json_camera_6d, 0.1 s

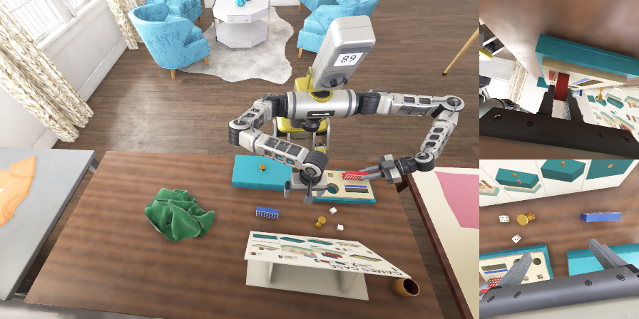R 235 130 797, 6 57 82, -100 2 6, 110. L 532 66 917, -82 28 50, -8 81 -57, 19. Base. Camera 1674, -6 -57 -82
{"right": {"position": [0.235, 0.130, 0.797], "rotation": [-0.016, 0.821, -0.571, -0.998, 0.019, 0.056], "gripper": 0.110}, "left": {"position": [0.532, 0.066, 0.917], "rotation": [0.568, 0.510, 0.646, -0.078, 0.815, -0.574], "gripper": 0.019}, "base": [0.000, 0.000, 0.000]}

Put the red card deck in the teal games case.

{"right": {"position": [0.235, 0.130, 0.797], "rotation": [-0.016, 0.821, -0.571, -0.998, 0.019, 0.056], "gripper": 0.110}, "left": {"position": [0.533, 0.068, 0.921], "rotation": [0.568, 0.509, 0.646, -0.078, 0.815, -0.574], "gripper": 0.014}, "base": [0.000, 0.000, 0.000]}
